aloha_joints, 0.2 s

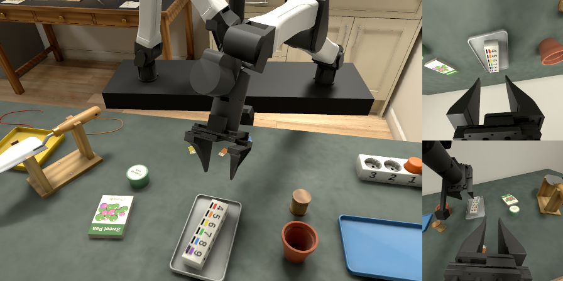R joints 67 13 122 33 158 -91, 344 -76 191, 89 -29 -36, -38 -90 -20, 25. L joints 35 59 31 56 99 13, 558 -23 133, 55 -19 -81, 33 94 0, 54. Camera 974 0 580, -75 -7 -66, -8 100 -2
[0.605, 1.024, 0.545, 0.970, 1.729, 0.220, 0.71, 1.171, 0.234, 2.126, 0.572, 2.762, -1.582, 0.34]

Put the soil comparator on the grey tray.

done
